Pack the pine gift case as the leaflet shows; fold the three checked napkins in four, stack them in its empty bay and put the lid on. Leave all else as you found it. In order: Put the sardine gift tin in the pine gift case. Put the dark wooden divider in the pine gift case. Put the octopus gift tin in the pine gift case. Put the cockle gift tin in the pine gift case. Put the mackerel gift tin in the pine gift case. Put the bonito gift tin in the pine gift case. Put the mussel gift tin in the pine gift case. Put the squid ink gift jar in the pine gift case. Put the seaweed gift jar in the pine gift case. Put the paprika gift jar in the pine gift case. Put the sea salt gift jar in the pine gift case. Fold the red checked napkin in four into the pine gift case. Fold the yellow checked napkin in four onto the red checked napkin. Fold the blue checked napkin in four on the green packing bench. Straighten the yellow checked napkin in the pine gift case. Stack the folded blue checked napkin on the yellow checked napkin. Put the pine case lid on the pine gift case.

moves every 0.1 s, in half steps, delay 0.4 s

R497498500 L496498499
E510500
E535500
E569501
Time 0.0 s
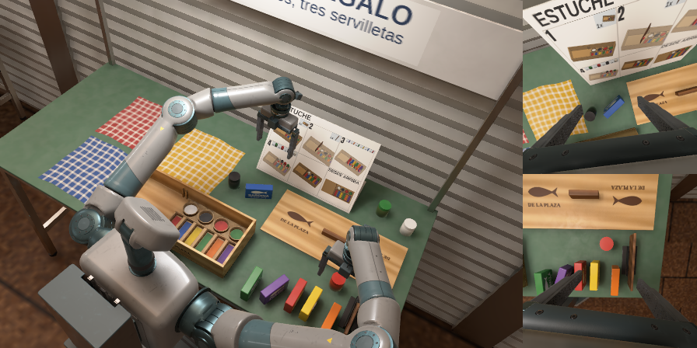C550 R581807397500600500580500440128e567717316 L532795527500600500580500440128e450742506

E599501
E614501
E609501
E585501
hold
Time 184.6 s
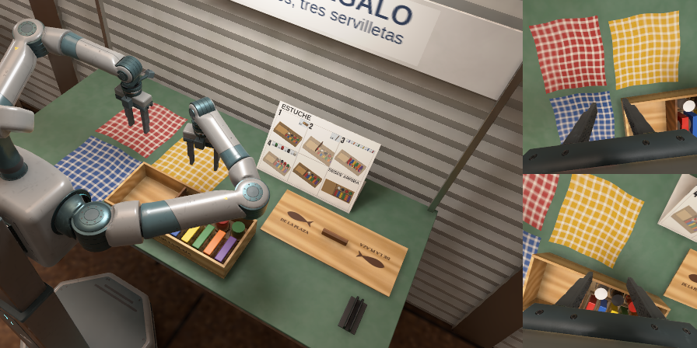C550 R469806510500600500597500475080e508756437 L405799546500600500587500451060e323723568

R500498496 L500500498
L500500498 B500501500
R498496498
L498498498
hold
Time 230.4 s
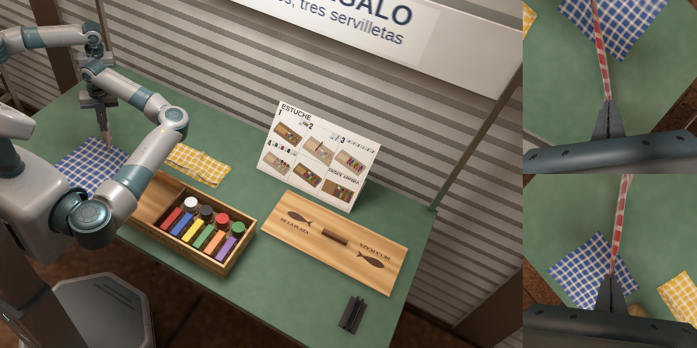C550 R368811554493600498596507527002e443757510 L353811610493600498404493473002e280740574

R508504498 L506504499
R513510499 L512510500
R519518500 L517516502
R523522503501500502500 L523520503
R525524504 L525522504501500502500
R525524504499500503500 L526524505
R525524504 L526524505
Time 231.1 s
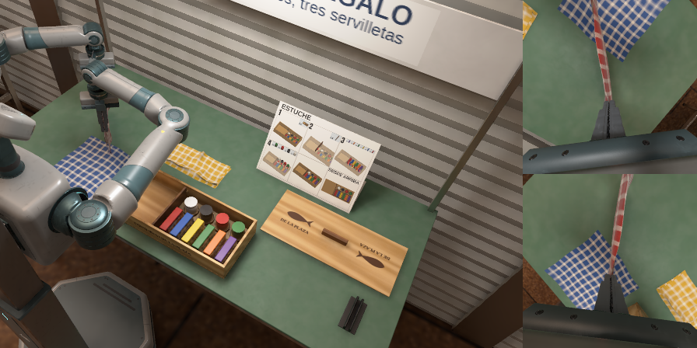C550 R369812554494600498596507527002e444758510 L354812611493600498404493473002e281740574

R527526503 L526526505501500502500
R528526504499500503500 L525526504e541514506
R527526503 L527526503499500503500e544510504
R530526503499500503500 L528524504499500503500
R530526503499500503500 L528526504
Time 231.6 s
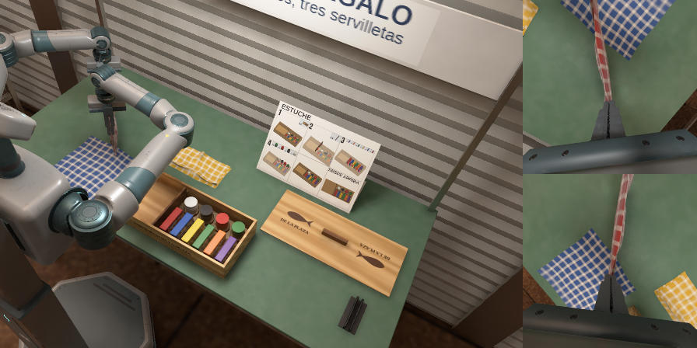C550 R374817556492600498596508527002e448761508 L359817612492600498404492473002e287743576

R530526503 L528526504502500503500
R528526504499500503500 L528526504502500503500
R528528504499500503500 L528526504
R528528504 L529526506499500503500
R528526504499502503500 L529526506
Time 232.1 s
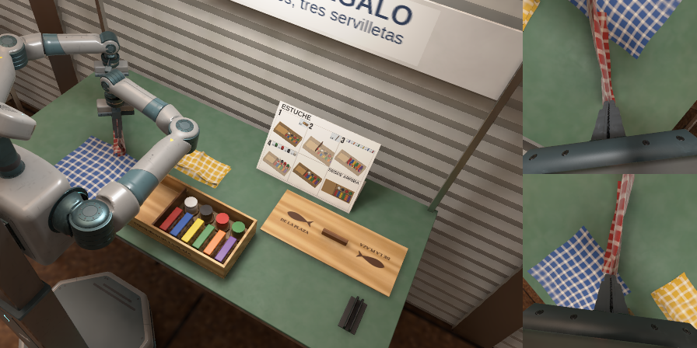C550 R380823557490599497596510527002e452765506 L364823613491600497404490473002e294745576

R528524504 L528526504499500503500
R530526503499500503500 L528524504
R530526503 L528524504502502503500
R531526505501500502500 L529524506
R531524505501500502500 L529524506
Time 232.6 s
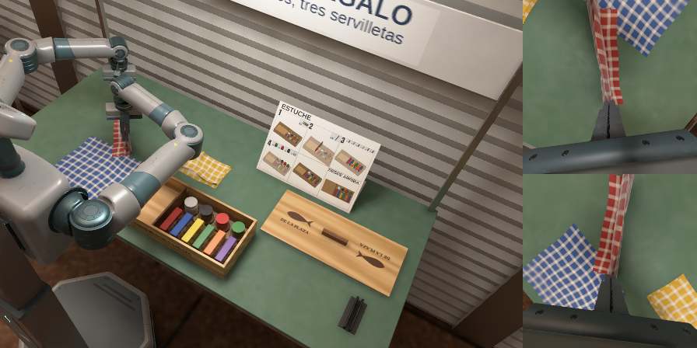C550 R386829559489599496596512527002e455770504 L370829615489599496404488473002e303748577

R531524505 L531524505
R531524505 L531524505
R531524505 L531524505
R531524505 L532522507
R531524505 L532522507
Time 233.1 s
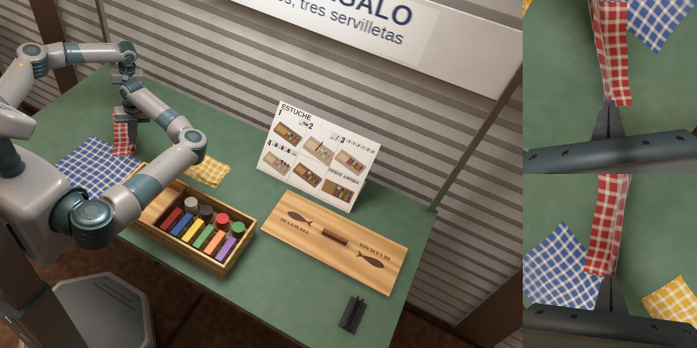C550 R392835561487599496595513527002e458773501 L376834617487599496405486474002e311752577

R531522505 L531522505
R531520505 L528520504
R530518503 L528518504
R527516503 L525514504
R525514504 L525514504
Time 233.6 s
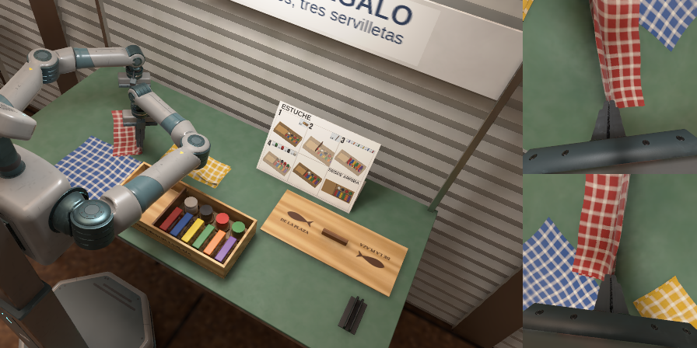C550 R397840562487599496595514527002e461776499 L382839618487599496404486474002e319757575

R525512504 L525510504
R524508505 L523508503
R520506502 L520506502
R514504501 L513504502
L507502500
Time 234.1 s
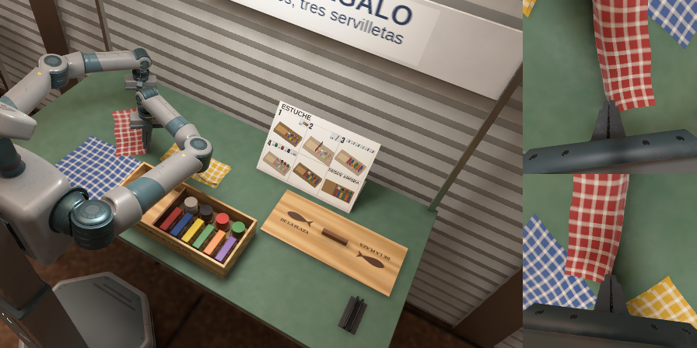C550 R404844564487599496595514527002e463778497 L388844620487599496404486474002e327760573

hold
hold
hold
R503498498500500500512 L501498497500500500512
R506496499500500500522 L503498498500500500522
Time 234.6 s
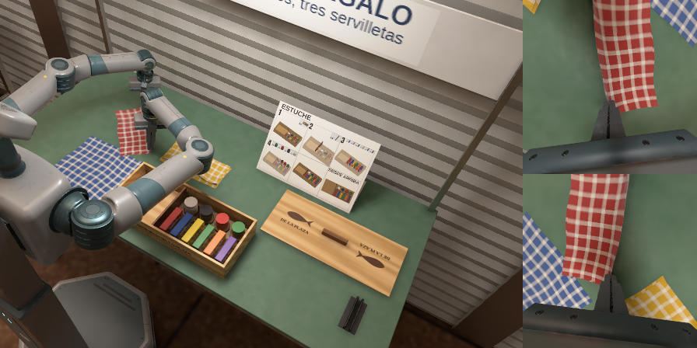C550 R407846565487599497595514527002e464779497 L391845621487599497404486474002e333762572

R507496500 L508496498
R507496500500500500510 L510496497500500500510
R509496499 L511494498
R510496501500500500511 L509496499500500500511
R510496501 L507496500
R507496500 L506494499
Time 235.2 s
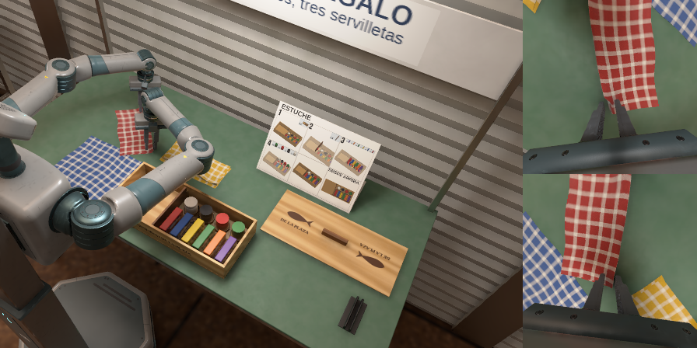C550 R408845565487599496595514527024e464779496 L392845621487599497404486474024e335763571

R504490500 L503488498
R503480498e501486502 L501478497
R501464497e502476503 L498464497
R500452496 L497452495
R498444497 L497444495e506468499
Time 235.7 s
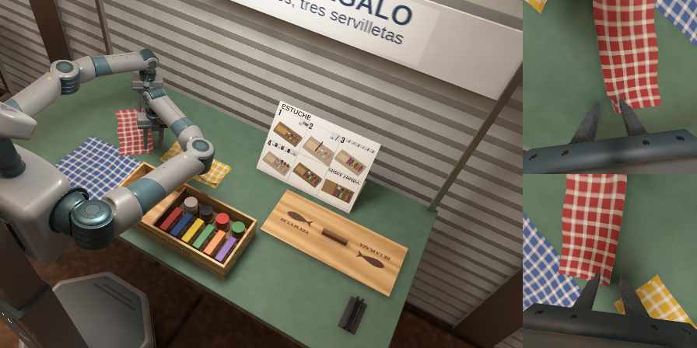C550 R410845565487599496595514527045e464779496 L394845622487599496404486474045e338763570

R498442497 L500440496
R499450498 L500448496
R499462498 L500462496
L498478497
hold
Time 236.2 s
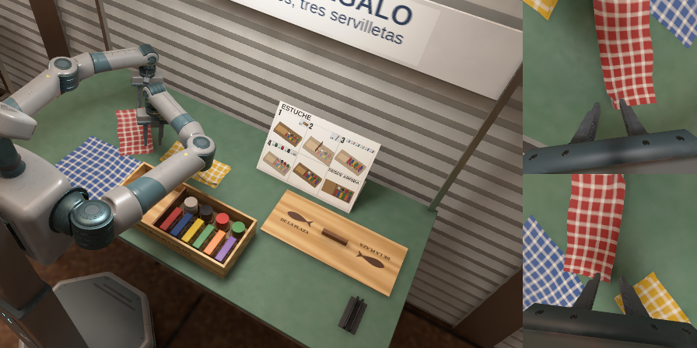C550 R410839565487599496595514527045e465774496 L394838622487599496404486474045e337759570

R501494497 L498494497
hold
hold
hold
hold
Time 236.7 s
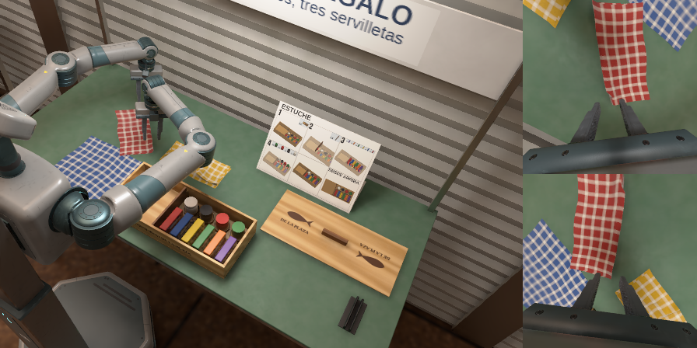C550 R410831566487599496595514527045e465770497 L394831622487599496404486474045e337755570

hold
L497498495
hold
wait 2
R500500500500496500500 L493498492500494500500
R504500502502490499500 L487498489500490500500
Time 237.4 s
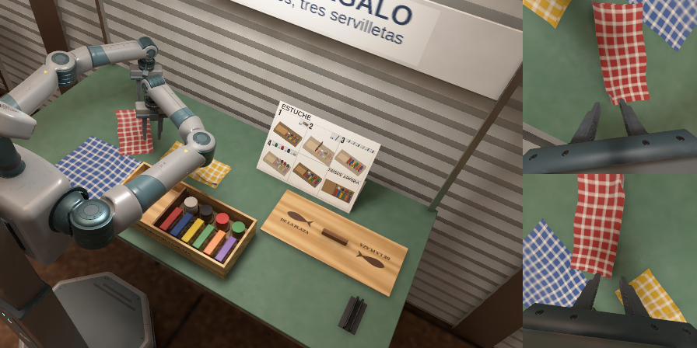C550 R410831565487599496595514527045e466770497 L394831622487599496404486474045e337755570

R507500508502480499500 L474498483501480497500
R513500513501472497500 L462500478501472497500
R514500520501462497500 L452500470502462496500
R514502524502456496500 L446502464501456497500
R513502530502452496500 L446500460501452495500e417490521
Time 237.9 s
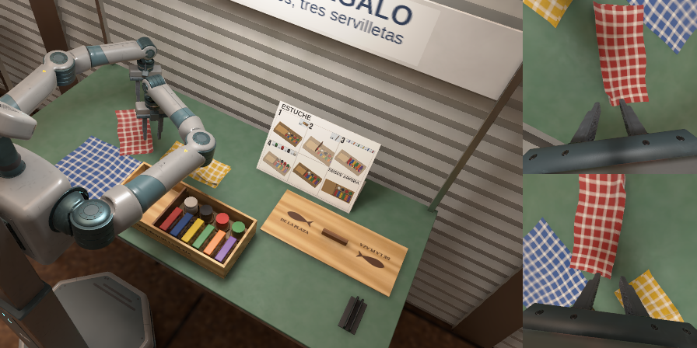C550 R410831566487599496595514529045e465770497 L394831621487599496405486472045e335754571

R511502531504452495500 L449502456500450496500e418490514
R508502533504450495500 L452502454501450495500
R503502533504450495500 L455502452501450497500
R500500535504450495500 L460500452501450497500
R497500534504452495500 L464502451501450497500
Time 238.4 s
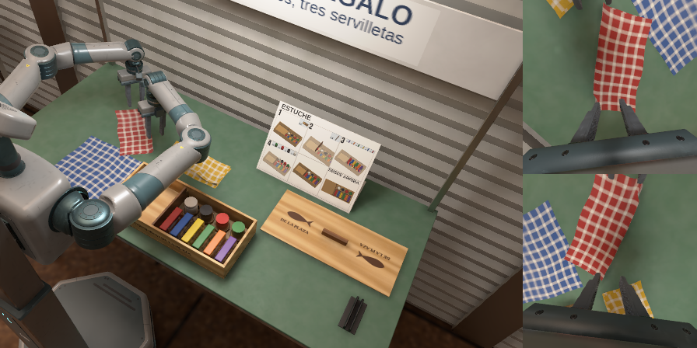C550 R413832571490599494583512555045e461769500 L384832615491599495417490445045e318752575

R495502535505452497500 L467502452503450498500
R490502534505450497500e451490527 L471502454503450498500e453492500
R485502534505450497500e448492526 L475500454503450498500
R483502533505450497500e449488523 L477500453502452499500
R480502533506450499500e449498523 L480502454502452499500
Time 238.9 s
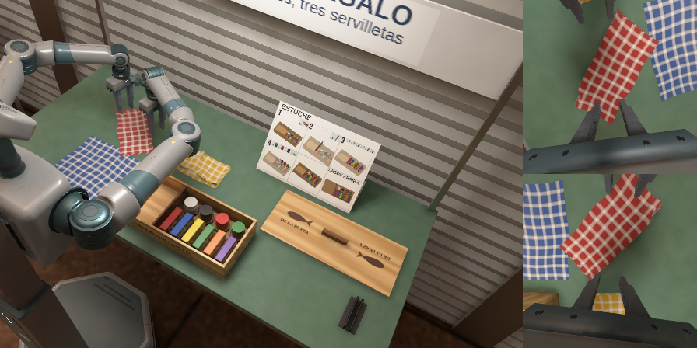C550 R413833578495600493561508579045e453767505 L376833607495600494439492421045e302750577

R477502532506452499500e449500521 L484502454502450499500
R474502531506452499500e448502519 L486502457503450498500
R471502529506452499500e444498524 L490502459503450498500
R470502527504450500500 L491502461504450500500
R468500524504450500500 L495502464503452501500
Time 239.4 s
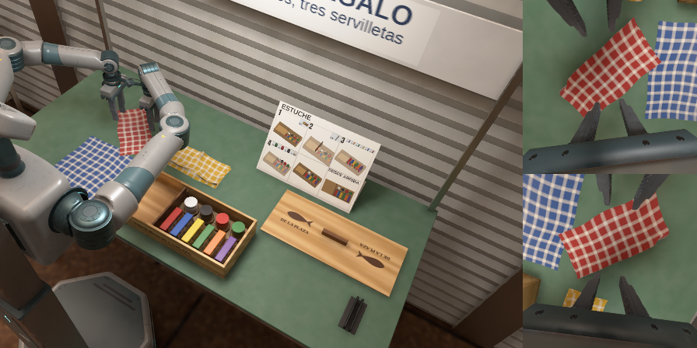C550 R410834586499600495526505596045e444765510 L370834597499600496473496404045e292748577

R468500521504454500500 L499502466503456501500
R471500517504460500500 L500502472503460501500
R477500511504470500500 L500500477503468501500
R482502506504478500500 L500500484501478502500
R489508502503488501500 L500504488500488500500
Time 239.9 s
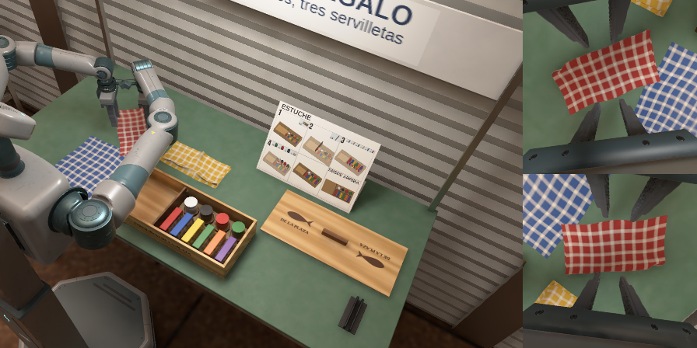C550 R403835592500600498492502600045e434765513 L368834590501600499508499400045e287746576

R495516499 L500510493
R501526497 L501516497
R501536497 L501522497
R502540496 L501524497
R500540496 L501524497
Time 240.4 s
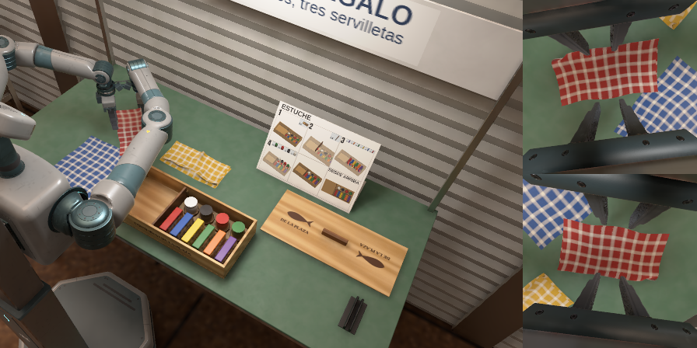C550 R399835595500600500474500597045e429765515 L368835586500600500526500403045e286746576

R500530496 L501522497
R500524496 L501518497
R502516496 L501512497
R502514496
R502510496
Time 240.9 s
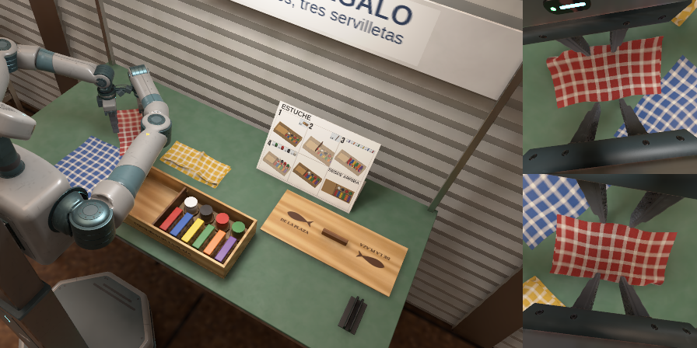C550 R399843595500600500473500596045e428770514 L368840586500600500527500404045e287749576

R500510496
R500506496
hold
hold
hold
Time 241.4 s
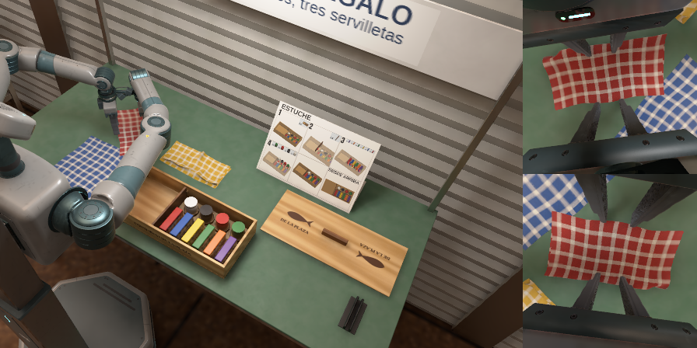C550 R399847595500600500473500596045e427772514 L368842586500600500527500404045e287750576

hold
hold
L503498498
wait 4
R502502496
R505502497
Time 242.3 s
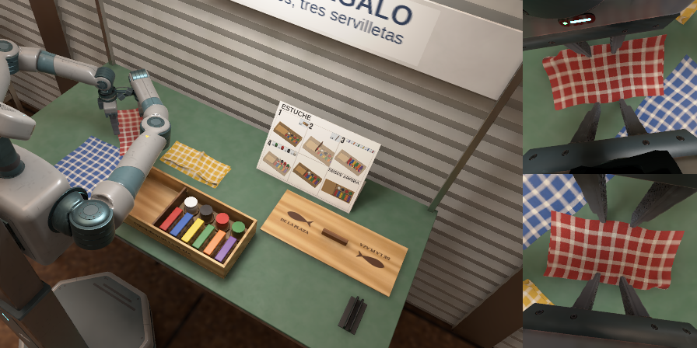C550 R399847595500600500473500596045e427773514 L369842586500600500527500404045e287750577

hold
R508502498
R511502498
R511502498
R511502498
R511502498
R512502497
R512502497
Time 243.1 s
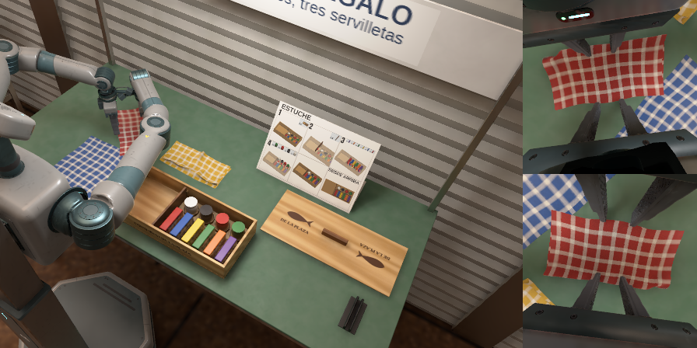C550 R400847595500600500473500596045e427773514 L369842586501600500527500404045e287750577

hold
R508502498
hold
hold
hold
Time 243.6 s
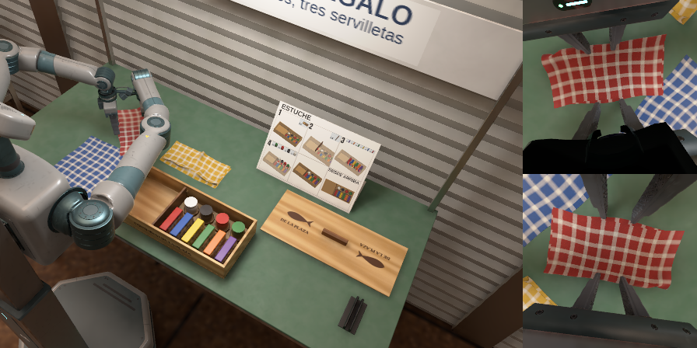C550 R401847596500600500473500596045e427773514 L369842586501600500527500404045e287750577

R507502496
R510502497
R512502497
R512502497
R511502498 L499504498
L499510498
L499518498
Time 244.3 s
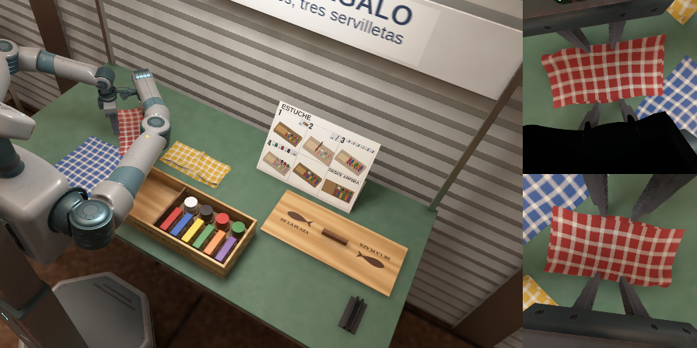C550 R402847596500600500473500596045e427773514 L369842586501600500527500404045e287750577

L501520497e510506501
L502518499e510506501
L502514499
L502512499
L499512498
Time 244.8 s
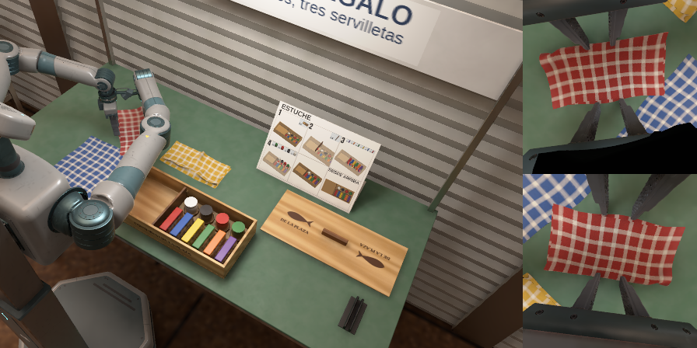C550 R403847596500600500473500596045e427773514 L368844586500600500527500404045e287751577

hold
hold
hold
R500502496500500500494 L501504497500500500494
R497504495
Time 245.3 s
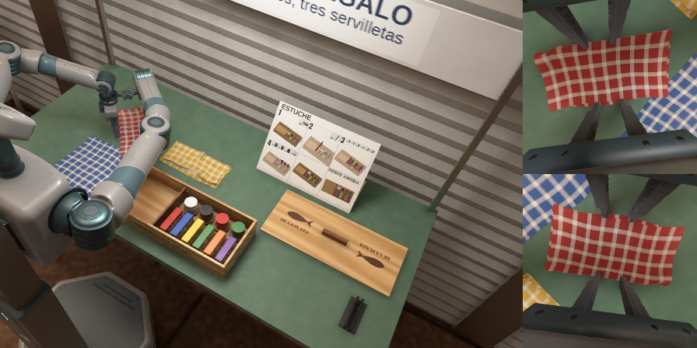C550 R403847596500600500473500596045e427773514 L369847586501600500527500404045e288752577

R497504495502500499494 L501504497501500502494
hold
hold
hold
hold
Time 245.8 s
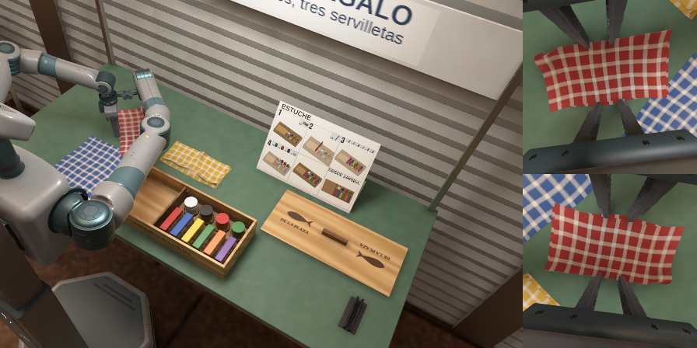C550 R403847596500600500473500596034e427773514 L369847586501600500526500404033e288752577

R497504495500500500494 L499504498500500500494
hold
hold
hold
R498504497500500500494 L499504498500498500494
hold
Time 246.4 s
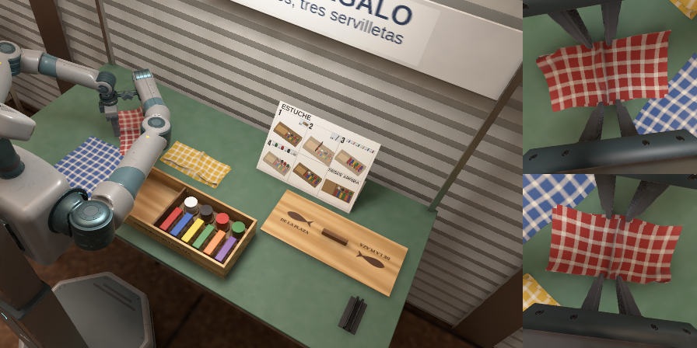C550 R403847596500600500473500596028e427773514 L369847586500600500526500404027e288752577

hold
hold
R499504498501500502494 L499504498499500503494
hold
R501504497501500502494 L498504497499500503495
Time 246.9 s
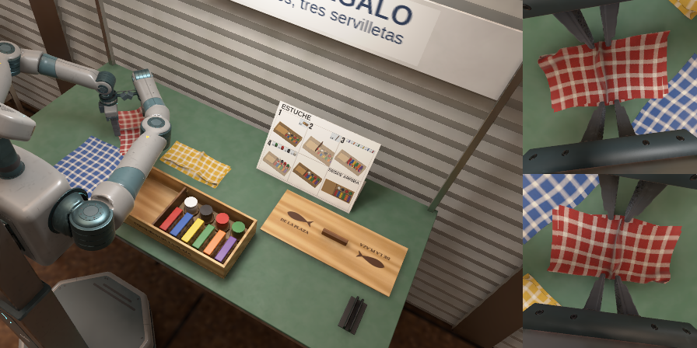C550 R403847596501600500473500596022e427773514 L369847586501600500527500404022e288752577

hold
R501504497500500500496 L499504498500500500497
hold
R499504498500500500497 L498504497500500500497
hold
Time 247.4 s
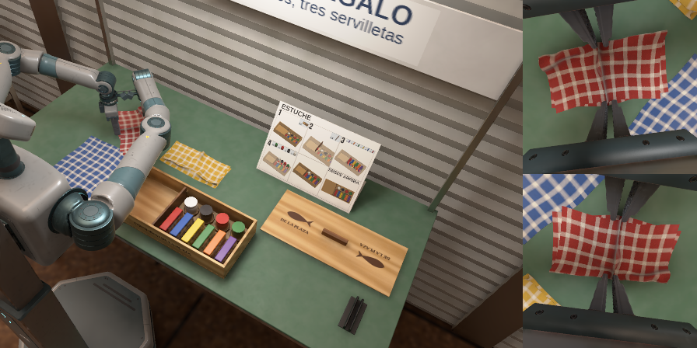C550 R402847596500600500473500596012e427773514 L369847586501600500527500404011e288752577

L500504496499500503497
R500504496
R500504496500500500497
R500504496500500500504 L498504497500500500504
R500504496500500500504
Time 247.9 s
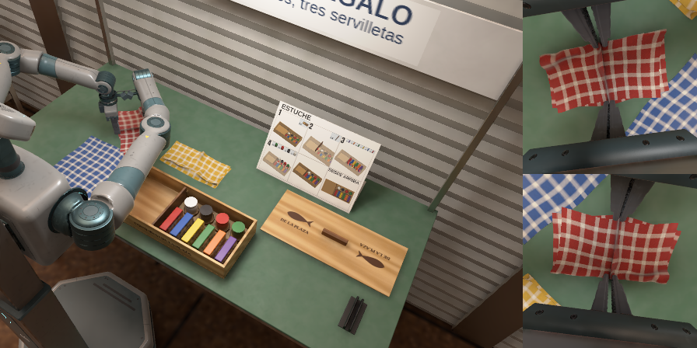C550 R402847596500600500473500596008e427773514 L369847586501600500527500404002e288752577

hold
hold
hold
hold
L500500496
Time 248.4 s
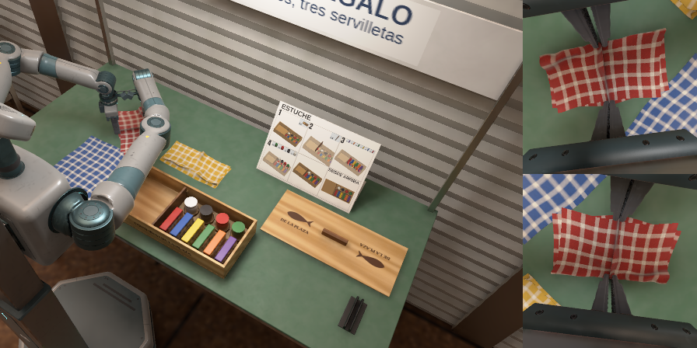C550 R402847596500600500473500596007e427773514 L369847586500600500527500404002e288752577

L500496496498500501512
L500494496
L501492497500500500518
L499490498
L499492498501500502511
hold
L498496497
L495498496500500500500
